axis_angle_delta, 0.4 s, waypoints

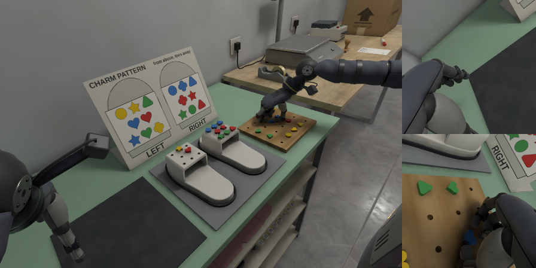R 534 -336 12, 2 2 -100, 68 73 3, 16, tips 17 25 107, 17 69 107, 6 43 74, -10 40 66, -21 39 60. L 482 356 174, 0 0 -100, -100 -2 0, 96, tips 15 12 123, 21 -103 125, 4 -106 126, -13 -107 121, -28 -104 102. Camera 158 303 491, 64 -50 -58, -67 -74 -10

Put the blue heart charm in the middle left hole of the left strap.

right position: 0.0 0.0 0.0; rotation: 0.05 -0.06 -1.00 0.9; gripper: 0.8; thumb: 0.1 0.5 0.0; index: 0.1 -0.8 0.1; middle: 0.0 0.0 0.0; ring: 0.0 0.0 0.1; little: 0.0 0.0 0.1
left position: 0.0 0.0 0.0; thumb: 0.0 -0.1 0.0; index: 0.0 -0.1 0.0; middle: 0.0 0.0 0.0; ring: 0.0 0.0 0.0; little: 0.0 0.0 0.0
